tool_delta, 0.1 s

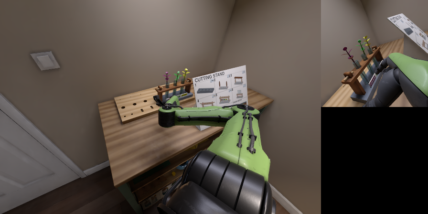R 25 402 534, -42 51 75, 84 -10 54, 54, tips 15 -1 124, 15 94 125, 6 44 74, -10 40 66. Base. Head -49 40. Camera 539, 0 64 76, 100 0 0

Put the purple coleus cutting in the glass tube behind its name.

R488486492503497498501t500500500i500500500m500500500r500500500 B500500500
